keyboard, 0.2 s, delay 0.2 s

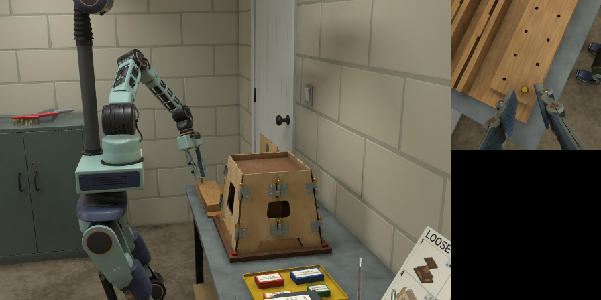R -129 656 2143, 27 94 -23, -65 0 -76, 31. Base. Camera 742, 0 25 97, 100 2 0

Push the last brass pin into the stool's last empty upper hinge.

> x31
